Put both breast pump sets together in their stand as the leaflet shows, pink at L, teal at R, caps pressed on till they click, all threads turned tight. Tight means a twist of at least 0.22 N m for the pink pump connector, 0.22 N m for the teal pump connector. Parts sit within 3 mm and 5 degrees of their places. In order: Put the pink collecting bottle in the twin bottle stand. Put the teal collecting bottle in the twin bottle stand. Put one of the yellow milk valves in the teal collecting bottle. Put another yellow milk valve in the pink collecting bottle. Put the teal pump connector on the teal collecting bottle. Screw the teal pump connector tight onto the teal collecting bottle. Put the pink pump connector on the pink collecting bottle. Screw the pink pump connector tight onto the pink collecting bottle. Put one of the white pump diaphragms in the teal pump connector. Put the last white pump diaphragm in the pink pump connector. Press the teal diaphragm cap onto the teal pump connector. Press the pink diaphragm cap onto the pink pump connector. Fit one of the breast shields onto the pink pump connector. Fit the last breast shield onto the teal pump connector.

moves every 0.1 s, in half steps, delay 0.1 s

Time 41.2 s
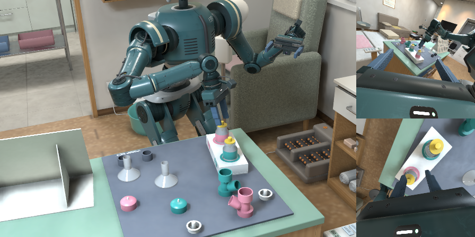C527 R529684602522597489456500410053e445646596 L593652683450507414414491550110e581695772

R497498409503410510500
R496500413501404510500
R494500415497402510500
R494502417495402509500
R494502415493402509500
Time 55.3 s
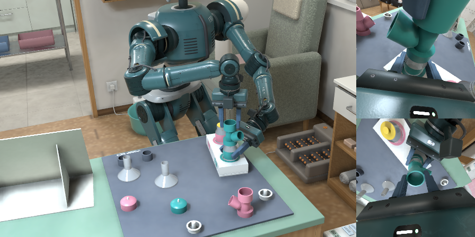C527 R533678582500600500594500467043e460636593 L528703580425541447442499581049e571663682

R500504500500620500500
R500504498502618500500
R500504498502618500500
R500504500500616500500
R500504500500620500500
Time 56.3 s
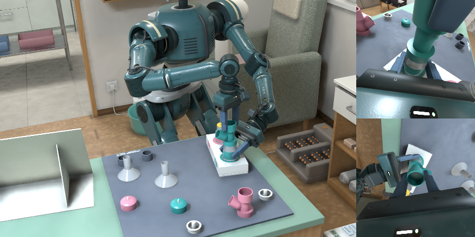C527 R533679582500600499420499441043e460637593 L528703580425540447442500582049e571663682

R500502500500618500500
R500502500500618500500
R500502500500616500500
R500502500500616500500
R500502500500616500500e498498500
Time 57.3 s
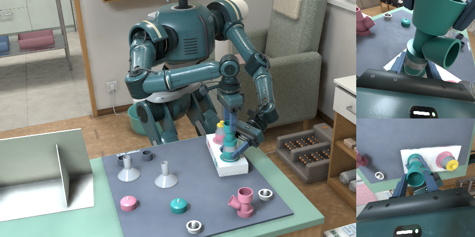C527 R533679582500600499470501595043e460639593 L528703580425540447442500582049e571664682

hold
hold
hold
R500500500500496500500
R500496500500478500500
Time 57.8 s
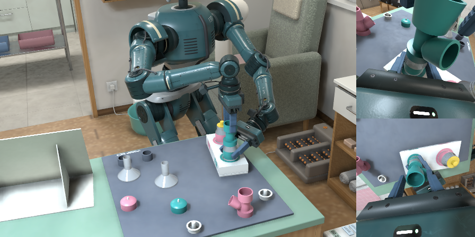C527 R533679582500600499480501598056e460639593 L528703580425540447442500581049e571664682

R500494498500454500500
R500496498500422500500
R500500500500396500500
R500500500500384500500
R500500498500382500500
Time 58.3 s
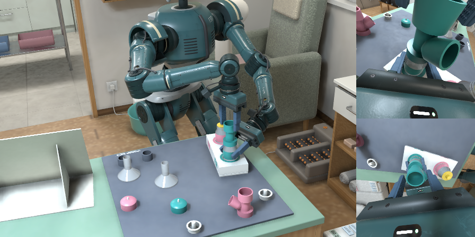C527 R533678582500600499432500573056e460638593 L528703580425540447442500581049e571664682

R500500498500380500500
R500500498500378500500
R502500498500380498500
R502502498500380498500
R500502500500380500500
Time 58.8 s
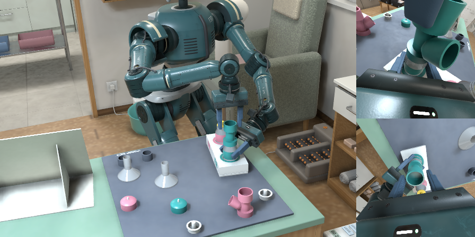C527 R533678582500600499401500484056e460638593 L528703580425540447442500581049e571664682

R500500500500380500500
R502500500500382500500
R502500500500382500500
R502500500500380498500e496490500
R502500500500382498500
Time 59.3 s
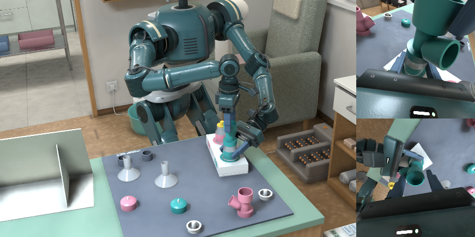C527 R533678582500600500480500402056e460637593 L528703580425540447442500581049e571664682

R500500500500382500500
R500500500500382500500
R500500500500380500500
R500502500500384500500
R502504500500408500500
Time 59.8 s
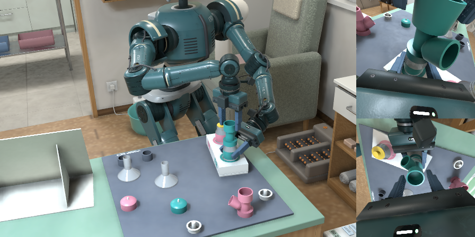C527 R533678582500600500577500437056e459635593 L528703580425540447442500581049e571663682

R502504498500434500477
R500504500500464500500
hold
hold
hold
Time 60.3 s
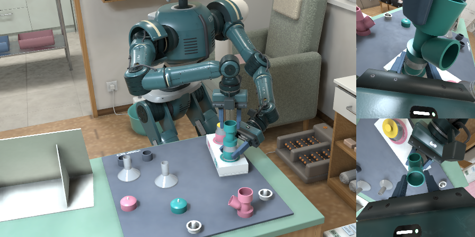C527 R533679582500600500599500484043e460636593 L528703580425540447442500581049e571663682

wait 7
R502502498
hold
hold
R500502498500522500500
R500502498500548500500
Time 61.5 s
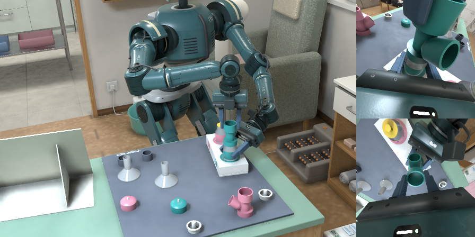C527 R533679582500600500599500483042e460636593 L528703580425540447442499581049e571663682

R500502498500578500500
R500504498500602500500
R500504498500614500500
R500504498500618500500
R500502498500618500500
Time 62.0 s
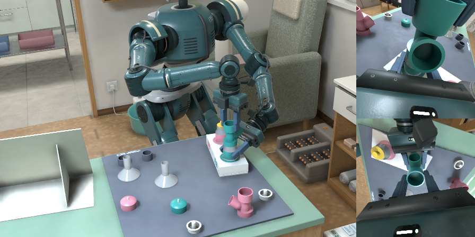C527 R533679582500600500562500421042e460636593 L528703580425541447442499581049e571663682

R500502500500618500500e498498500
R500502500500618500500
R500502500500616500500
R500502500500616500500
R500502500500618500500
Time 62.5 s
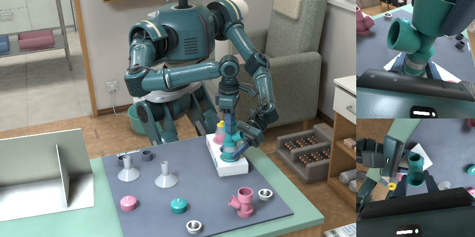C527 R533679582501600499460500409042e459637593 L528703580425541447442500581049e571663682

R500502500502618500500
R500502500502618500500
R500502500500618500500
R500502500500618500500
R500502500500618500500
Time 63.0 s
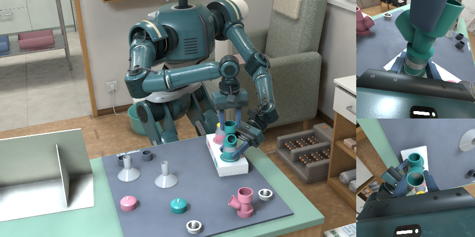C527 R533679582500600499400500492042e460638593 L528703580425541447442500582049e571663682

R500502500500616500500
R500502500500616500500
R500502500500614500500e498498500
R502502500500592500500
R502502500500562500500
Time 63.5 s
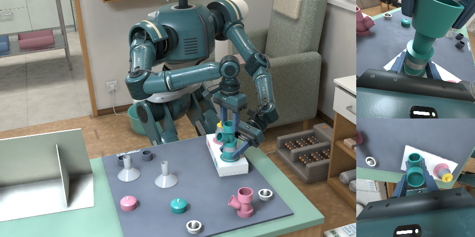C527 R533680582499600499445500584042e460639593 L528703580425540447442500582049e571664682

R500502500500536500500
R500502498
hold
L500500496
hold
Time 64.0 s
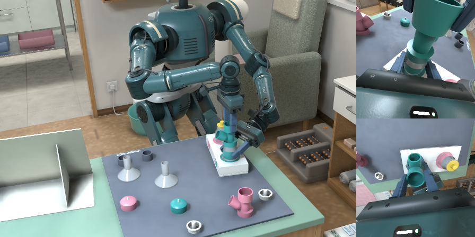C527 R533680582499600500470500595042e460639593 L528703580425541448443500582049e571663682

hold
R500502500500504498516 L500500496500496500517
hold
R500502500500502500500
hold
hold
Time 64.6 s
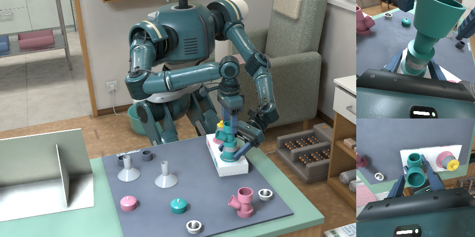C527 R533680582500600500472500596058e460639593 L528703580426541447442500581066e571664682

hold
hold
L500500500
R500498500
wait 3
R500484500500498500500 L511494507
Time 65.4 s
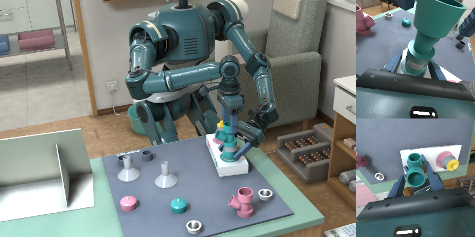C527 R533680582500600500472500596058e460639593 L528703580426541447442500581066e571664682

R500466496498494500508 L526482517
R502440480496482502500e510462497 L543454525504494497500
R503428458494470503500e515440496 L547428530511488493503
R504444434490458503500e518446500 L530422538520478488500e603416533
R504472418489452505500e522468501 L507430541528472485500e584378520
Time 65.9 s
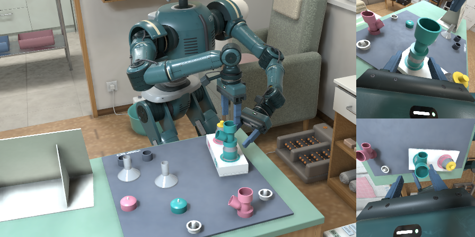C527 R533667576499600496457503590066e462632593 L537692585431546444436498577069e586660689

R503488410489450505500 L494442550532468484500
R504494416487450505500 L491464559532466482500
R506500420487448505500 L491482571532464482500
R508500420487446505500 L493490578534464482500
R507502406483436504500 L491488592541458481500
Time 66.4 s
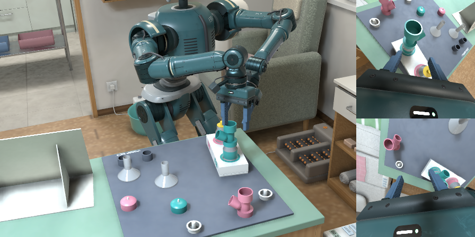C527 R535664553498599485420507560066e469626593 L536682601459572444415492553069e598621692

R509502392481426504500 L489484605545452477500
R508506396483428504500 L490486600539458478500
R509514412485440504500 L490488579528470483500
R512520419485444504500 L492490569524476489500
R510548433483442504500 L489490559517482492500
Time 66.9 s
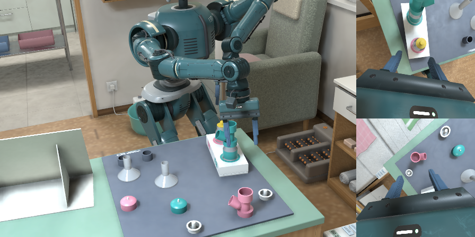C527 R537666528506596473400507504066e480624596 L534678625490591461402497518069e584590694

R508584449483438504500 L490492547511490495500
R504610466485444504500 L493494527506496497500
R504610484488456503500 L497498510504498498500
R502590496492472501500
R502558500496488500500
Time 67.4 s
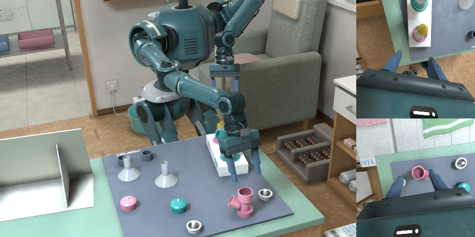C527 R538686519515593468409501459066e485634597 L533677633496594467401500511069e581584696

R502530500
R500512500
hold
hold
hold
R497516496500500502491
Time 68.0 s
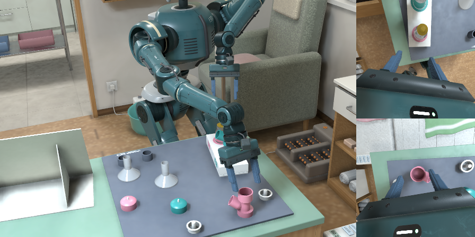C527 R538694519517593467411500454066e484638597 L533677633496594467401500511069e581585696

R493532493
R495536495
R498528498
R500516500
hold
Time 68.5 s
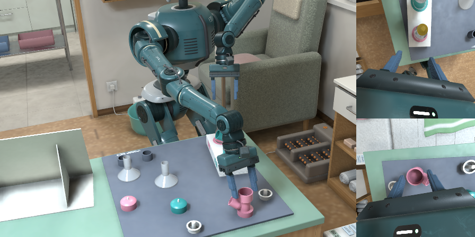C527 R537700518516593467411499454057e487641598 L533677633496594467401500511069e581585696

hold
hold
R500500500500500500475
hold
hold
hold
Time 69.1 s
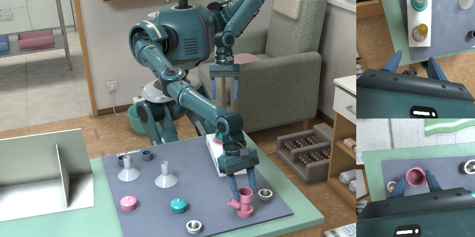C527 R537701518517593467411499454045e488641599 L533677633496594467401500511069e581585696

hold
hold
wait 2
R500480502 L513500506500498500500
R499460506 L531500514500494500500
R496432518500498500500 L553500527500488500500
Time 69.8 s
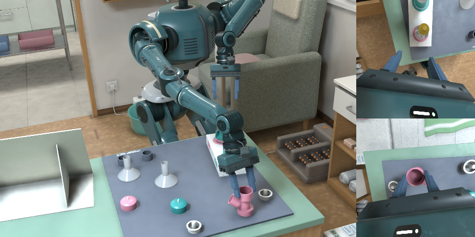C527 R537698518517593467411499454043e486641598 L535677634497594467400500510069e581585697

R494414532500494500500 L572500535502482500500e533482544
R491398541500492500500 L588498541502474500500
R492386547502492500500 L603500549502466500500
R490382553502490500500 L610502554504462500500
R487382559500488500500e444448499 L612502554504460500500
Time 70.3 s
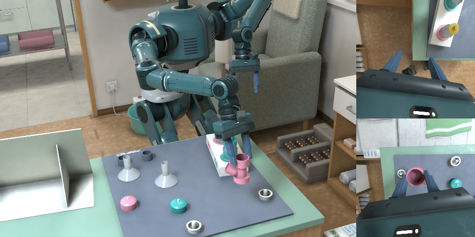C527 R536674528518593468414499449043e469631593 L557677645504595469401499487069e591581709

R471398571500486500500 L609500551504464500500e559518576
R455420587502484500500 L603500551502470500500e577546580
R443450602502484500500 L584502540502478498500e570554569
R438478609500486500500 L557500527502488498500e547546548
R447494619500486502500 L529500514502494498500e527530527
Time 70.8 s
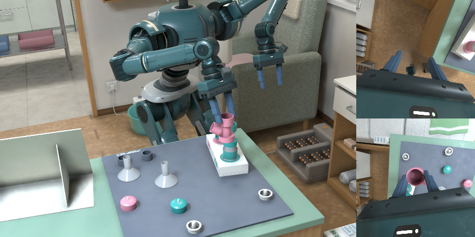C527 R525653550523593470421499439043e449623594 L582677658511596473408499461069e607587729

R469498625502486502500 L511500505
R492500630502486502500
R512504632502486500500
R519512629502486500500
R513528624502488500500
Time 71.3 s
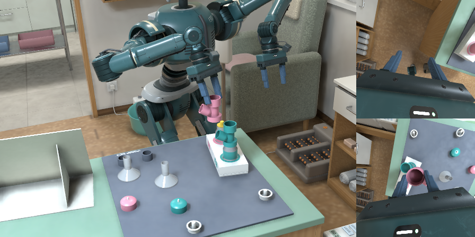C527 R520653580525593472428499430043e434624597 L585677659512596473409500459069e610591733

R502546619502490500500
R491560610500492500500
R488562581
R493552541502498500500
R498532514
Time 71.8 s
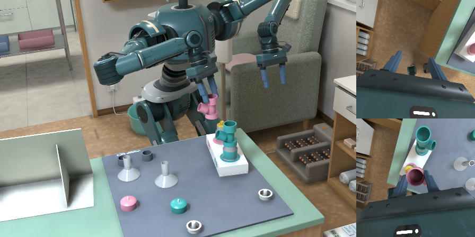C527 R520665609527593474434499425043e435627597 L584677659512596473409500459069e610591733

R500514504
hold
hold
hold
R514500502e517490496
R528502503
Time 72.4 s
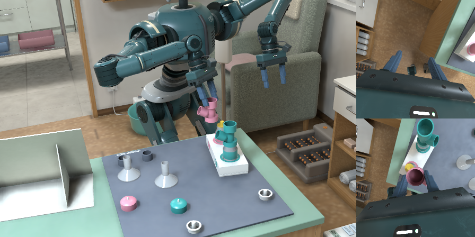C527 R519669611527593475434499425043e435628597 L584677659512596473409500459069e610591733

R544502505502500500500
R548508506
R534520504
R512532499
R500528498
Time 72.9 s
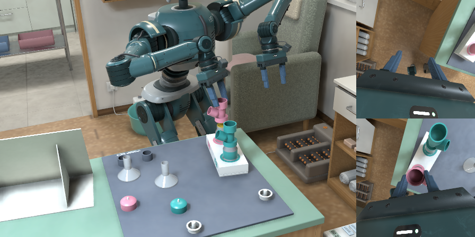C527 R529672612527593476434500425043e446628594 L585677659512596473409500459069e610592733

R498518500
R500514502
R500514500
hold
hold
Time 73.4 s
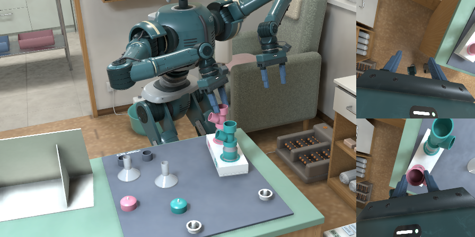C527 R529677612527593476434500425043e445630594 L584677659512596473409500459069e610592733

R500502500
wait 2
R500502500502500500517
hold
R500502500
hold
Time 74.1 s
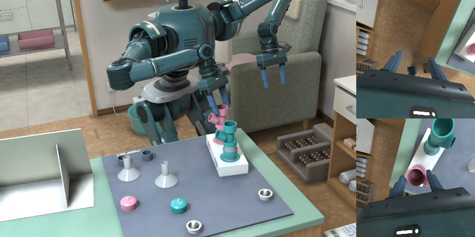C527 R529677612527593477434501425059e445631594 L584677659512596473409500459069e610592733

hold
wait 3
R500482500 L491506491496504502500
R500468500500494500500 L479516477492512503500
R502472502502466504500 L463528459483526506500
R501482506503432506500 L448536443473540511500e515536476
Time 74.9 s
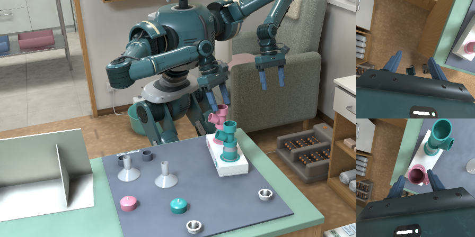C527 R529673612528593478438500422060e445629594 L581679655509595469406497465069e611593732

R501492508505412509500 L435540434462554516500e524556481
R501494508503408508500 L431540433453564519500e528572487
R501496506501416508500 L440534442456562517500
R500498504501432508500 L453524456462552514500e519568492
R498498504499438506500 L454520462466548514500e510556483
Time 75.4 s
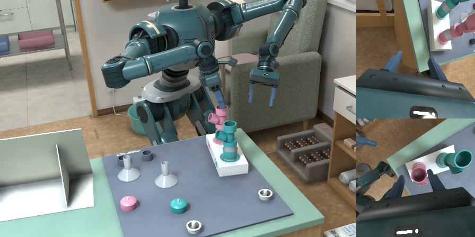C527 R529671614529596500501500400060e441629595 L567688641477580444403481513069e616607726

R498498504500448504500 L465518470470540513500e508550487
R498498502500460504500 L475514475477530509500
R500500502498468504500 L480510479481524506500
R500500502498470504500 L480512483481522506500
R498500502500468504500 L480512483481524506500
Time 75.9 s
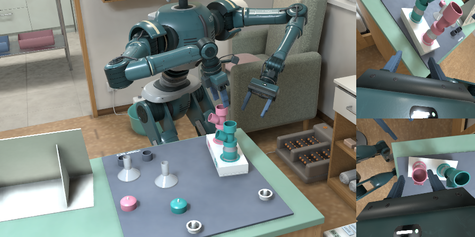C527 R529671614521597511546500411060e444629595 L557692632448561440417480551069e619626725

R498498502500468502500 L480512483483524506500
R498498500498460504500 L471516476479532508500
R498498500495444505500 L452520464470544513500
R498498500495430505500e527494495 L443524457464552516500
R496498500494418503500 L437522452462548514500
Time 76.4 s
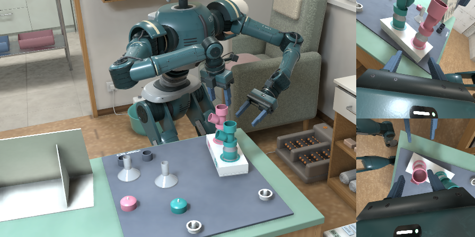C527 R528671615512598515578501437060e448630594 L548697625425543449439486578069e615656725

R496496500492410503500 L436518450466542512500
R496496498490406503500 L445514459479526508500
R498496496490404501500 L461512475
R498496498490402499500e520496498 L479508489
R500496496490404497500 L494504497500500498500
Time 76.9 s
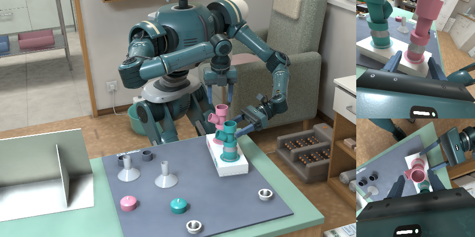C527 R527670614498599511599500516060e456629593 L534700615411527462461500592069e598673709

R500496496493402495500
R502496496493402495500 L500500498500500500500
R502496496493406493500e498498500
R504496497495414493506 L500500500
R505504495497440496500
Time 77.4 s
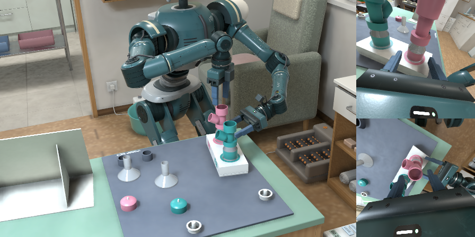C527 R528669613498600501551500586060e458629593 L534701615411527463461500592069e597673708

R505514495498470498500
R504514497
hold
hold
hold
hold
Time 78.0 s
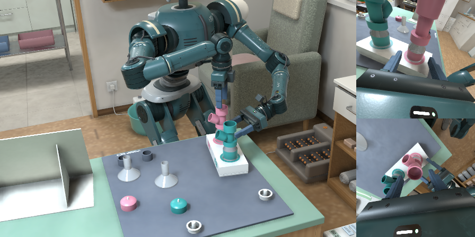C527 R529671612499600499532501595066e458630593 L534701615411527463461500592069e597673708

R500516498502500500491 L490500497
R500534498 L479502491500500500493
R498538496500500498500 L467504486
R498530498 L463504486
R500516500 L467504488
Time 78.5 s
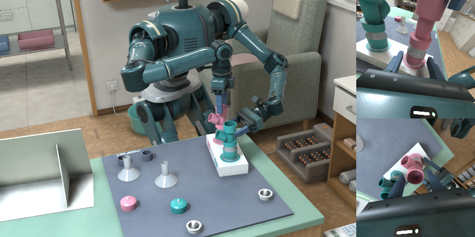C527 R529677612500600500532500595057e457632593 L529701613411527463461500592062e595673706

L475504489
L479506491
L483506492
L491504495
hold
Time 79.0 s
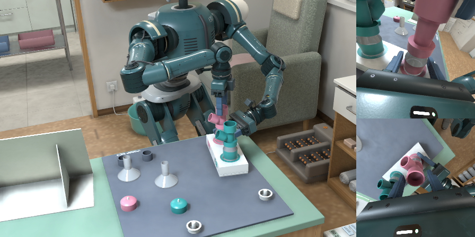C527 R529678612500600500532500595057e456633593 L523702610411527463461500592062e591674703

hold
L500500502500500500484
hold
L500500500
hold
hold
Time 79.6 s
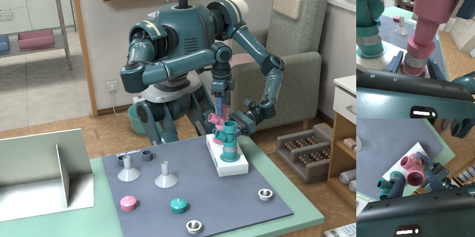C527 R529678612500600500532500595057e456633593 L523702610411527463461500592062e591674703

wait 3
L500500500500500500496
hold
hold
R500500500500500500475
hold
hold
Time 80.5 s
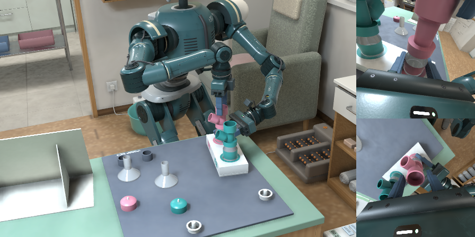C527 R529678612500600500532500595051e456633593 L523702610411527463461500592049e591674703

hold
hold
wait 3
R500502500500522500500
R500502500500550500500
R502502500500582500500e504496500
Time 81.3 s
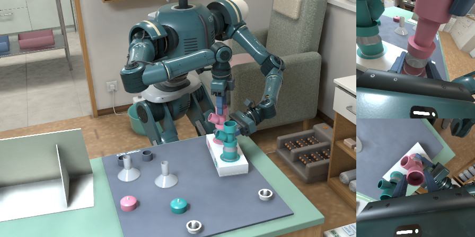C527 R529678612500600500537500593043e456633593 L523702610411527463461500592049e591674703

R502502500500608500500
R502502500500620500500
R500502500500620500500
R500502500500622500500e502496500
R500502500500622500500
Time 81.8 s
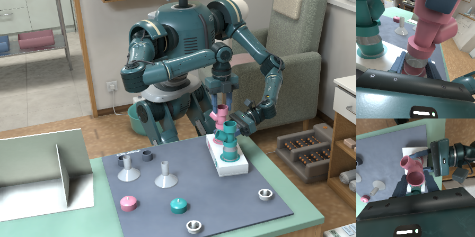C527 R529678612500600500597500524043e457633593 L523702610411527463461500592049e591674703

R500502500500622500500
R502502500500622500500
R502502500500622500500
R502502500500622500500e500494500 Le502500500
R500502500500622500500
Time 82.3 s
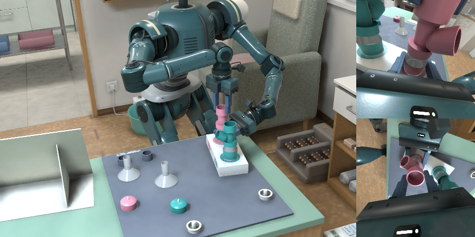C527 R529678612499600500572500431043e457633593 L523702610411527463461499592049e591674703

R500502498500622500500
R500502498500624500500
R500502500500622500500
R500502500500622500500
R500502500500620500500
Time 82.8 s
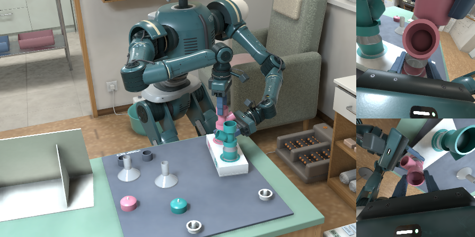C527 R529678612499600500458500409043e457632593 L523702610411527463461499592049e591674702

R500502498500622500500e498494500
R500502498500624500500
R500502498500624500500
R500502500500624500500
R500502500498622500500
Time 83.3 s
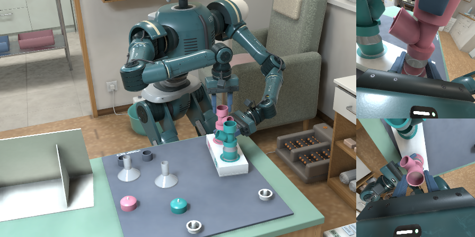C527 R529679612500600501400500498043e456632593 L523702610411528463461499592049e591674702

R500502500500618500500
R500502498500596500500
R500502498500568500500e500494500
R500502498500536500500
R500502500500512500512
